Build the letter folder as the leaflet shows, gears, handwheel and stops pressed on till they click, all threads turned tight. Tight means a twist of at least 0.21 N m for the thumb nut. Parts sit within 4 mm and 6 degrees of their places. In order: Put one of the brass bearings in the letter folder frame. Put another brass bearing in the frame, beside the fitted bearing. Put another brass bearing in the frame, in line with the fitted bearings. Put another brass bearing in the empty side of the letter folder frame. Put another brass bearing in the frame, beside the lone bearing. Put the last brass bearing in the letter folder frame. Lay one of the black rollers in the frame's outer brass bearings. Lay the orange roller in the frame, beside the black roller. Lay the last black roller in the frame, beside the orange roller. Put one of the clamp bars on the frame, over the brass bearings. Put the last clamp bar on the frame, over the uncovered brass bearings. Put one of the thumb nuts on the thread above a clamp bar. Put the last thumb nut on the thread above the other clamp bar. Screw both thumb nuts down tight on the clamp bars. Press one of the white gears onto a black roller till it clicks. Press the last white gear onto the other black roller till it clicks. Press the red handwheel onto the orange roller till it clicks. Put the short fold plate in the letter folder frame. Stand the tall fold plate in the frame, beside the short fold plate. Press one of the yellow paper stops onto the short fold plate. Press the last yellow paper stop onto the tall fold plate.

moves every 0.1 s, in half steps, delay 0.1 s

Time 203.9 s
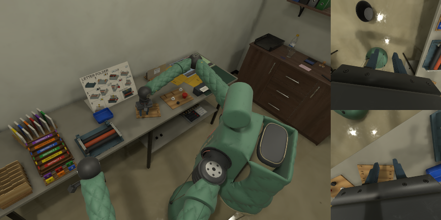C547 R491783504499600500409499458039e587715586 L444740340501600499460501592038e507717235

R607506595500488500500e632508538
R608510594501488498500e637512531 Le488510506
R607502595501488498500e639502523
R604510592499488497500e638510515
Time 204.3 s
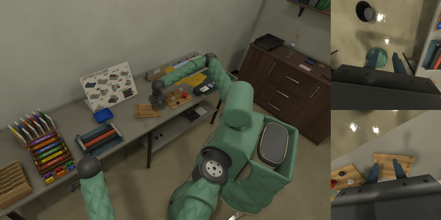C547 R513785524499600500413499450039e618716594 L444741340501600499460501592038e507717235

R604502596500488500500e648506507
R607506595500488500500e646508499 Le492496504
R605508594500490500500e645508491
R607510595501490498500
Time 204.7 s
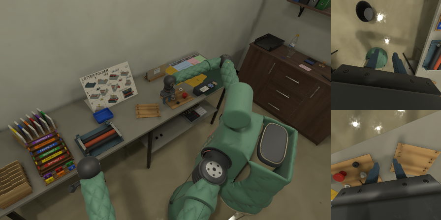C547 R534786543499600500418499443039e650717593 L444740340501600499460501592038e507717235

R603522593501488498500
R598534587500488500500
R576554569500492500500
R553568546501494498500
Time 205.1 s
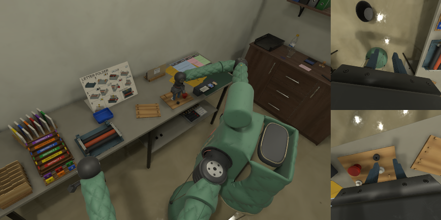C547 R553794561499600499422499437039e676720588 L444740340501600499460501592038e506717236

R526560523
R512540508
R503518502
hold
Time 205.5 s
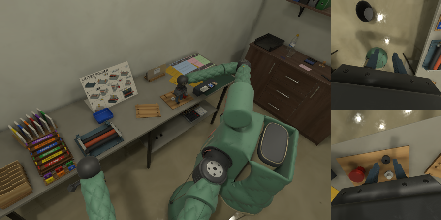C547 R557803564500600500423500436039e678721587 L444740340501600499460501592038e506717236

R501498498
hold
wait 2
R501498498
R499498497
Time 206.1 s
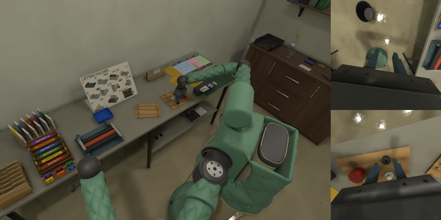C547 R557803564500600500423500436039e678722587 L444740340501600499460501592038e506717236

hold
R500498500
hold
hold
R503504499
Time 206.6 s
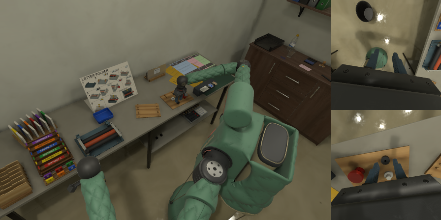C547 R556804564500600500423500436039e677722587 L444740340501600499460501592038e506717236

R502512501
R503524502
R502530501
R503526499
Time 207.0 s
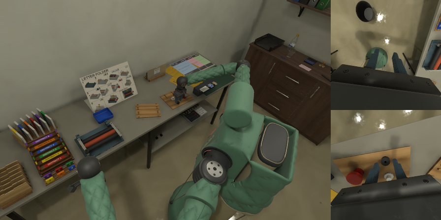C547 R556808564500600500423500436039e677722587 L444740340501600499460501592038e506717236

R503516499
R503508499
hold
hold
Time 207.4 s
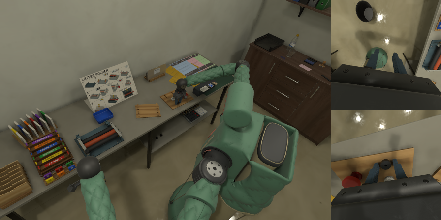C547 R556811564500600500423500436039e676723587 L444740340501600499460501592038e506717236

R502496501499502502461
hold
R503498499500500500500
R501498498
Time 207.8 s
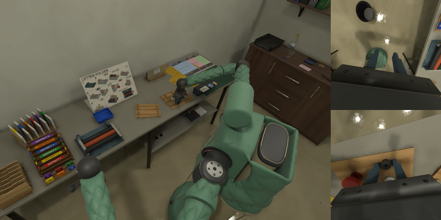C547 R556811564499600499423499437027e676723587 L444740340501600499460501592038e506717236

hold
hold
hold
R503486499 L502484501
R499468497 L498470506500498500500
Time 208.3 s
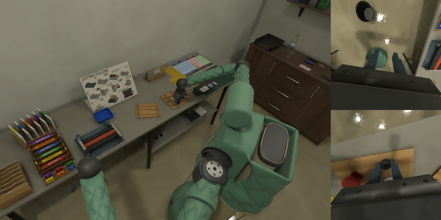C547 R556811564500600500423500436026e676723587 L444740340501600499460501592038e506717236

R491442489500496500500 L489458526500490500500
R477426477500494500500e473484511 L478458550500484500500
R456426458500488500500e444484517 L463482574499476502500
R438438442500482500500e420484525 L454512587499472502500
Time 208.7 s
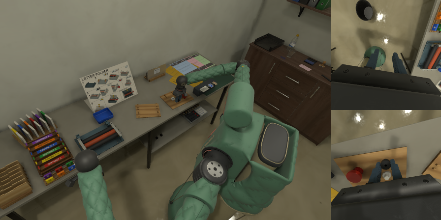C547 R552797559500600500426500433026e672720589 L439733349500600499450501587038e495715243

R425456429500478500500e394490527 L452536594500470500500
R421468424500478500500e381490525 L454544592502470501500
R420480418500478500500e372494521 L456548589502470501500
R422482419499478502500e372492513 L459548588501470503500
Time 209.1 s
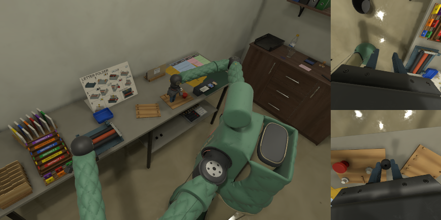C547 R535790544500600500437500422026e650718593 L429742368501600499433501574038e479714256

R421484421499476502500 L459548588501470503500
R420484423499476502500 L457548590502470501500
R419482420500476500500 L456548589500470500500
R420484423500478500500e366494490 L457548587500470500500
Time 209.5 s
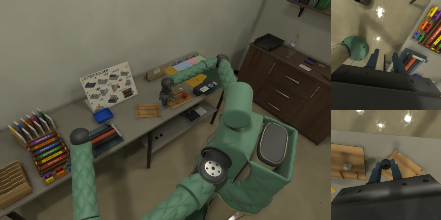C547 R520788530500600500449500414026e625717594 L421751385501600499420501560038e465715271

R420484423499478502500e369492482 L457546587501470503500e440514583
R421484421499478502500e372490477 L459546588501470503500e440518590
R422486422499478502500e372496470 L459554588501472503500
R420478423501476503500 L459552588502472501500e448518593
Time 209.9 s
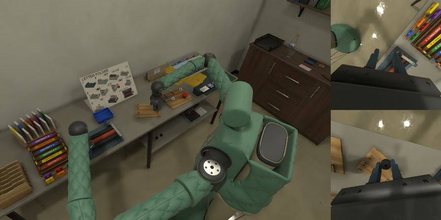C547 R503785514500600500464500407026e599714590 L411762403501600499409501542038e454717287

R420484423499476502500e376498458 L463564582502474501500
R422488422500478500500e379498453 L467576569502476501500
R420478423500478500500 L471574556501482503500
R422484422499478502500 L484578537499488502500
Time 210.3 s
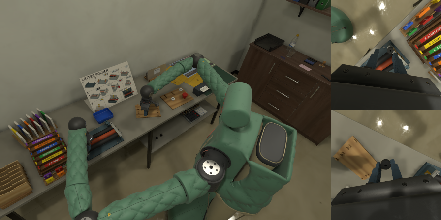C547 R486782498500600500480500402026e575712581 L403776419501600500403501524038e447723301

R422482422499478502500 L495558521501494503500
R421482424501476503500 L499538509502496501500
R421484424501476503500e398496432 L502514501
R421488424499478502500
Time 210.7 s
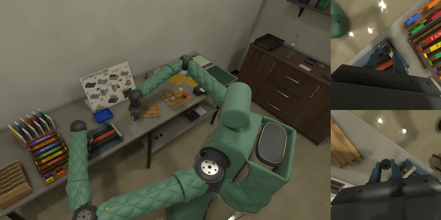C547 R469779482500600500496500400026e555711570 L401788423500600500402500520038e446727304

R420498423500478500500
R425514426500478500500
R437536440499482502500
R456554458499488502500
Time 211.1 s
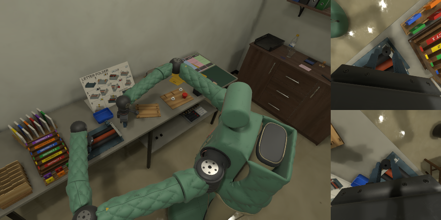C547 R451782465501600500513500401026e538714556 L401788423500600500402500520038e446726304

R479552478501492503500
R493538493
R501516498
hold
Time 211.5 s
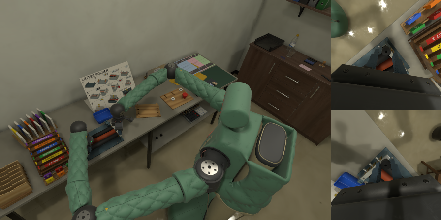C547 R447791462500600500517500401026e535719552 L401788423500600500402500520038e446726304

hold
hold
hold
hold
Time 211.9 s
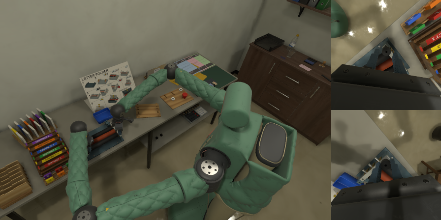C547 R447791461500600500517500401026e535719552 L401788422500600500402500520038e446726304

L503496502
R506496502 L505496503
hold
L503496502
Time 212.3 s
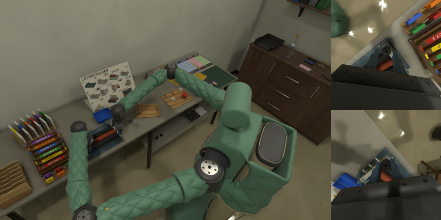C547 R448791462500600500517500401026e535719553 L401788423500600500402500520038e446726304

hold
hold
R502504501498500499500 L500506500
R500510500 L498518499
R500516500 L498526499
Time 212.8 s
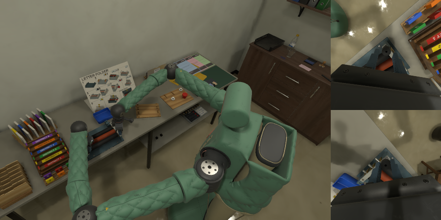C547 R448792462500600499517499401026e535720552 L401790423500600500402500520038e446727305

R500514500499508502500 L500524500499500502462
R502508501500544500500 L502514501
R503500502500586500500
R503500502500608500500e495508494
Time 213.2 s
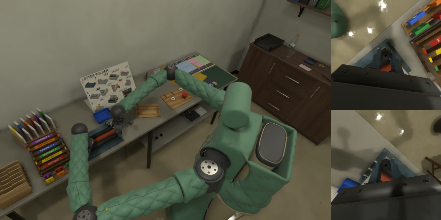C547 R447794462500600499487499401026e535721552 L400794423500600499402500520026e446729305

R503498502498614499500
R502498501498614499500
R502498501499614497500 L502498501500508500500
R503498499501614498500 L502498501500546500500
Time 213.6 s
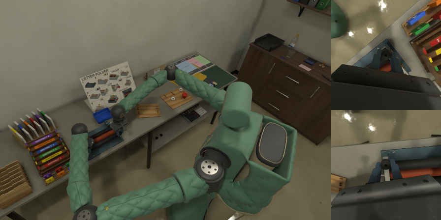C547 R447794462500600499419499441026e535722552 L400794423500600499402500522026e446728305

R503498499501614498500e493508493 L502498501500590500500e494500515
R502498501498614499500 L502498501500612500500
R502498501498614499500 L502496501500618500500
R502498501499614497500 L502496501500618500500
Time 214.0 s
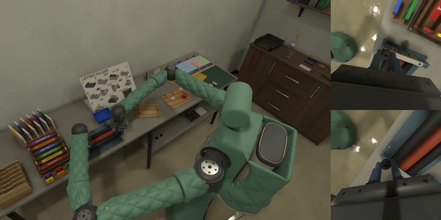C547 R448794462499600499402500519026e535723553 L400794423499600499440500580026e446728305

R500498500499612497500 L502496501498616499500e494500515
R500498500499614497500 L502496501498618499500
R500498500498612499500e493506493 L502496501498618499500
R500498500500612500500 L502496501498618499500e493496517
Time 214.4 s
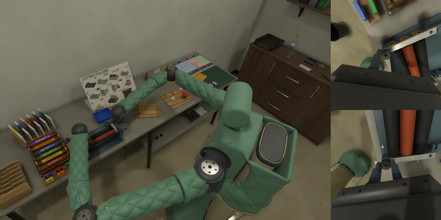C547 R448794462500600499445501583026e535723553 L400794423500600500519501598026e446727305

R500498500500616500500 L502496501498618499500
R499498502498616499500 L502496501500618500500
R499498502498612499500 L502496501500616500500
R499498502500614500500 L502496501500618500500e494502515
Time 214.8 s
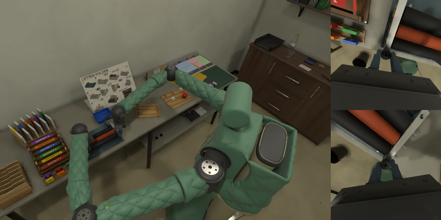C547 R448794462500600499523501597026e535724552 L400794423500600499586501551026e446726305

R499498502500614500500 L502496501500616500500
R499498502500614500500 L502496501498618499500
R501498503500612500500 L502496501498618499500e494502515
R501498503501616498500 L502496501499620497500
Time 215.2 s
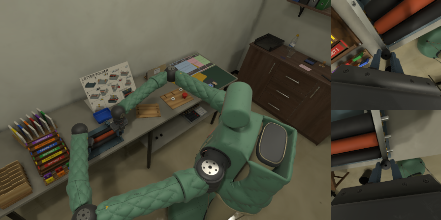C547 R448794461500600499586501551026e535725553 L400794423499600499596500471026e446725305

R501498503499616497500 L502496501499618497500
R501498503499614497500 L502496501498616499500e494502515
R501498503499604497500 L502496501500608500500
R501498503501568498500 L502496501498572499500
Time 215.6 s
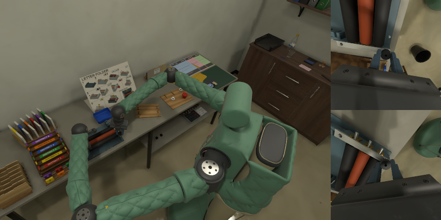C547 R447794461500600499597500474026e535727553 L400794423499600500544500410026e446725305

R502498504501528498500
L502496501500504500500
R502498504500500500500
hold
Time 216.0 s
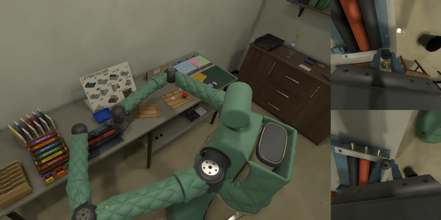C547 R447794461500600499593500462026e536728553 L400794423500600500532500405026e446725305

R502498504500498500510 L502496501500500500510
R502498504500498500509 L502496501500500500509
hold
hold
R503494499500492500500 L503494499500492500500
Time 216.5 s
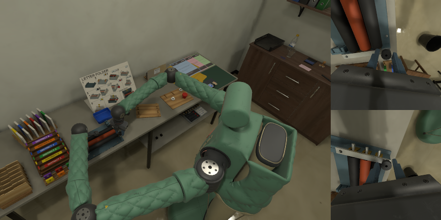C547 R447795462500600499593500463035e536728553 L400794423500600500532500405035e446725305

R504494498500454500500 L503494499500456500500e494502515
R503496499500412500500 L504496501500416500500
R503498499500390500500 L504496501500396500500
R502498501499384502500e493498493 L503498499499392502500
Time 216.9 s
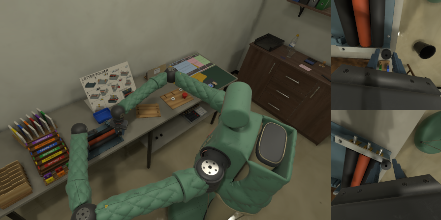C547 R447794462500600499599500513035e535727553 L400794423500600500573500431035e446725305

R502498501499386502500 L502496501499392502500
R503496502501384503500 L503496502499390502500e494502515
R503496499501386503500 L504496501502392501500
R503496499499386502500 L503496499502394501500
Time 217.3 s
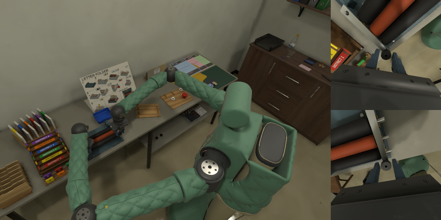C547 R447795462500600499566501575035e535725553 L400794423500600499600500492035e446725305

R503496499499384502500 L503496499500392500500
R502496501501384503500 L502498501499390502500
R502496501501382503500e491496492 L502498501499390502500e495504514
R503498499500384500500 L502496501500392500500
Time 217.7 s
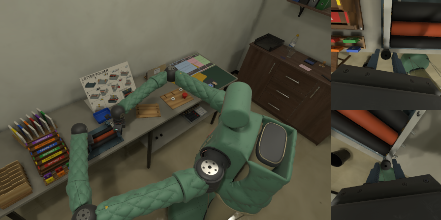C547 R447794462500600499479501598035e535724553 L400794423500600499570501571035e446726305

R504496501500386500500 L503494499500392500500
R504498501499386502500 L504498501499392502500
R502496501499384502500 L504498501499392502500
R502498501499384502500 L503496502499392502500e495508514
